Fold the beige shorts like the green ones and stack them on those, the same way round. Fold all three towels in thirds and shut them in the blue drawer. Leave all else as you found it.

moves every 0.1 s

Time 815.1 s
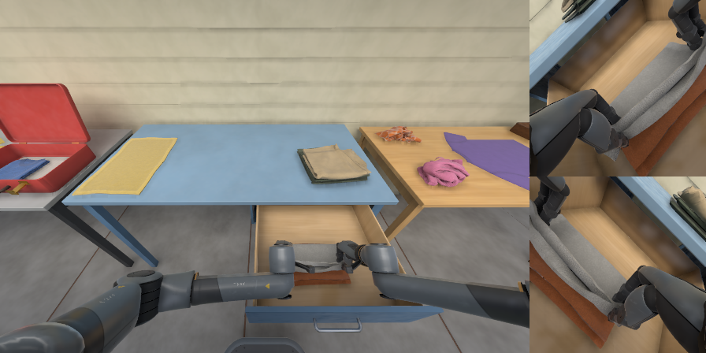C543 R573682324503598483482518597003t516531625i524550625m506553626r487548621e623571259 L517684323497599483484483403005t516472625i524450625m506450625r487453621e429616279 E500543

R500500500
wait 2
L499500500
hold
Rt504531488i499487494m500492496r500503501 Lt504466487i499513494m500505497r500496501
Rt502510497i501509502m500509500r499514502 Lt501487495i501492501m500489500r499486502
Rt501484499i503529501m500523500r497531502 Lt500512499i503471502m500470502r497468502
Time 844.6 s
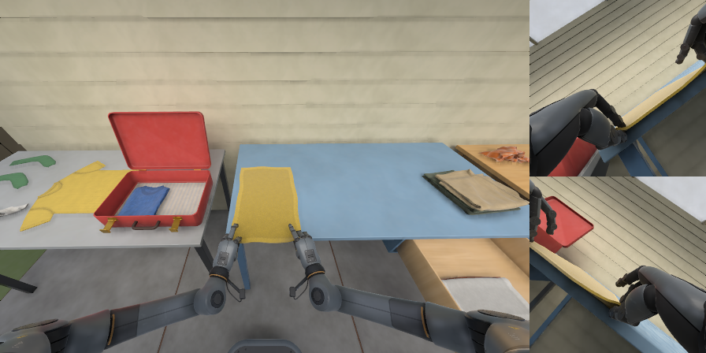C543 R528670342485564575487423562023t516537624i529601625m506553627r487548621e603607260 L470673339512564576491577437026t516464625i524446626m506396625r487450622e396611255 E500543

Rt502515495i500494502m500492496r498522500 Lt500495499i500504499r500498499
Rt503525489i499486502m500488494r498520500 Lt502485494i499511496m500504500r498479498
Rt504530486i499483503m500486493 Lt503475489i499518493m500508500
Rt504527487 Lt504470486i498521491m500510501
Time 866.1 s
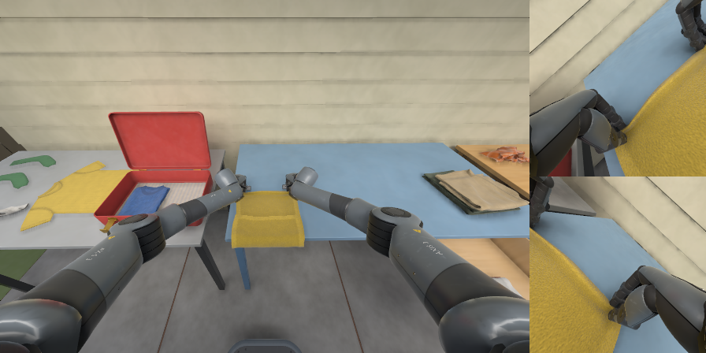C543 R529669408499600505480495598002t516533624i524553625m506551626r487550621e568591305 L467671405501600503485503401002t516466624i524447626m506448626r487452621e428594301 E500543

Rt504534486i499482492m500492495 Lt502482494i499513495m500506496
Rm500491495 Lt504473489i498520492m500509495
Lt504469487i498521491m500511495
hold
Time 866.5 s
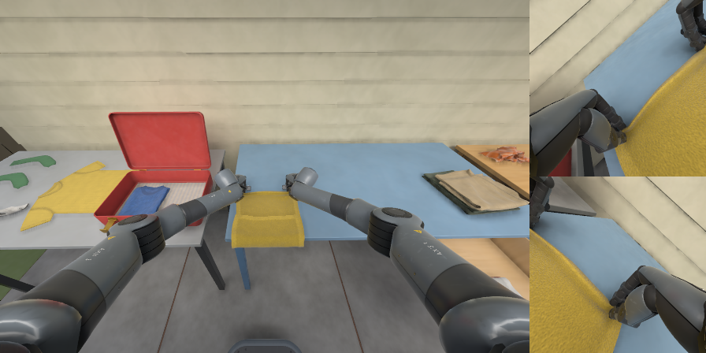C543 R529669408499600505480495598001t516536624i524553625m506553625r487547621e568591305 L467671405501600503485503401000t516465624i524448625m506449625r487452621e428594301 E500543

Ri498481492
L498506499
Rm500490495
Rt505532486 Li498521491
hold
L498505499
R502504500 L498504500500500501500m500510495
R502502500 L498501500
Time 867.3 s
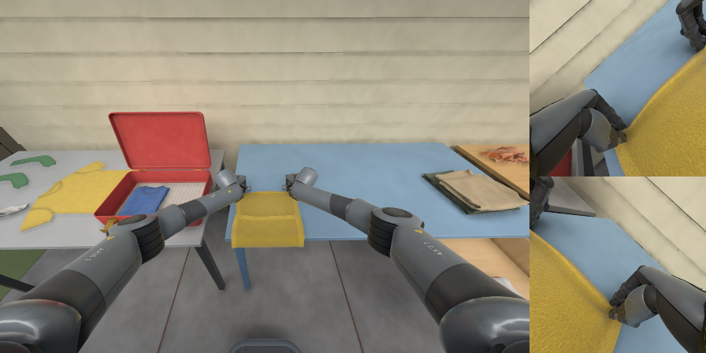C543 R529669408499600505480495598001t516536624i524553626m506553625r487547621e568591305 L467671405501600504485504401000t516465624i524448625m506449625r487452621e428594301 E500543

R502499501499500500500 L498498500
R502495502 L498494501500500500500
R502492502 L498491501501500500500
R502490501501500500500 L499490501502500500500
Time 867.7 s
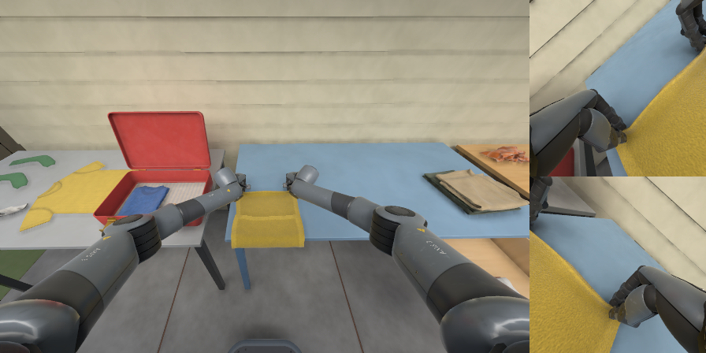C543 R529667408499600504480496598001t516536624i524553626m506553625r487547621e569589304 L467668404500600504485504401000t516465624i524448625m506449625r487452621e426594300 E500543

R501491500 L499492500
R502494500 L499494500
R501497501
hold
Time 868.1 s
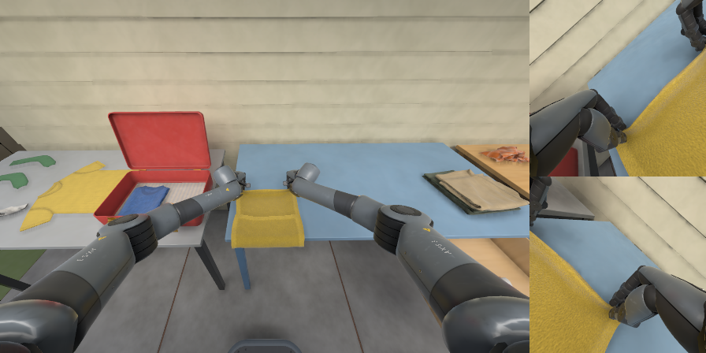C543 R529664408498600505480495598001t516536624i524553626m506553625r487547621e571589305 L467666405501600505485505401000t516465624i524448625m506449625r487452621e424593300 E500543

hold
hold
hold
R500495498501500500500 L500494499501500500500
R498489496502500500500 L501488497502500500500
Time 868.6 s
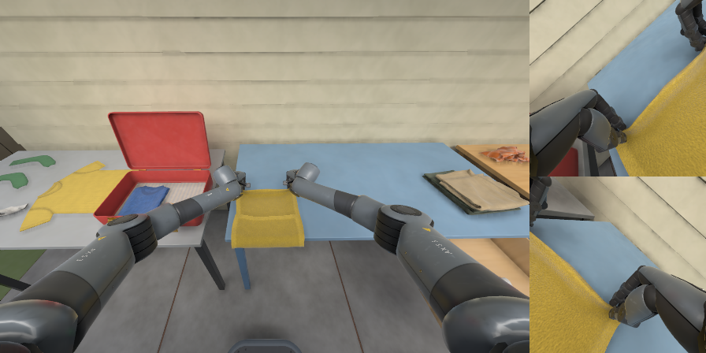C543 R529663408498600505480495598001t516536624i524553626m506553625r487547621e572589304 L467665404501600506485506401000t516465624i524448625m506449625r487452621e424593300 E500543

R498482493503500500500 L501482494503500500500
R498477490504500501500 L501477490504500499500
R500476487505500501500 L501476487505500499500
R500477484506500501500 L501478484506500499500
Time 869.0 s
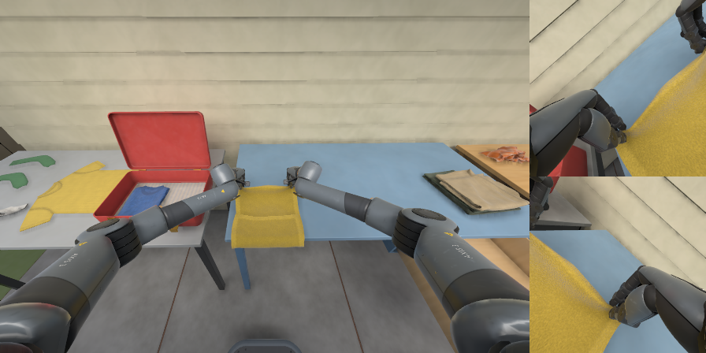C543 R528654404498599511480488597001t516536624i524553626m506553625r487547621e582588301 L467656401501599512485512402000t516465624i524448625m506449625r487452621e415593296 E500543

R500480482506500501500i498480491 L501480481506500499500e476500486
R500482480506500502500e525500484 L500481479506501499500
R500483478506500502500e523500484 L500483478506501499500
R500485477506500501500e521502483 L500485477506500499500
